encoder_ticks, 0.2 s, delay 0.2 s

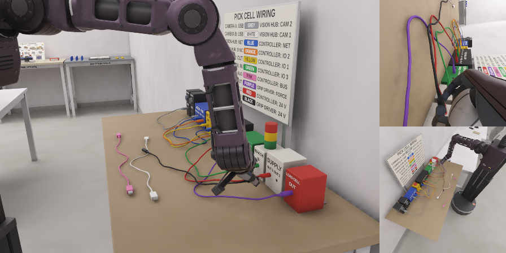R joints -2 90 -91 80 -81 -58 139, 196 -600 47, 33 -58 -74, 91 42 7, 2, tips 14 28 91, 15 48 92, 6 38 53, -9 36 47, -18 35 43. Torso joints 801. Base. Camera -528 -542 417, 94 13 -30, 13 -99 -2
2022,3072,1013,2959,1123,1389,3633,2,14,28,91,15,48,92,6,38,53,-9,36,47,-18,35,43,801,0,0,2048

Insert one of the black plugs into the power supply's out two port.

2021,3048,1015,2891,1086,1398,3693,0,14,33,89,17,42,88,6,37,53,-9,36,46,-18,35,43,801,0,0,2048
